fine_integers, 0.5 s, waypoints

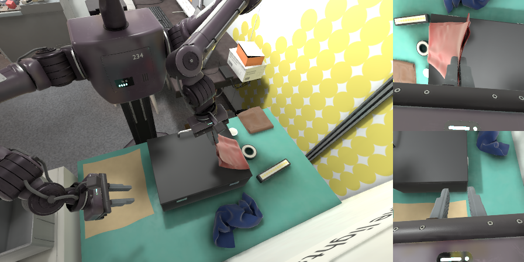R 506 -144 251, 5 70 -71, 100 -8 0, 30. L 473 165 313, 23 23 -95, -8 -96 -25, 3. Base. Camera 743 -65 848, -50 30 -82, 44 90 6
50639,-14354,25132,-18404,-17045,-7513,3038,47326,16529,31251,-28748,1614,-3156,276,0,0,0

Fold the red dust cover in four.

50637,-14384,25125,-18406,-17052,-7514,3038,46985,12514,27358,-29052,1565,-3215,0,-15,16,3
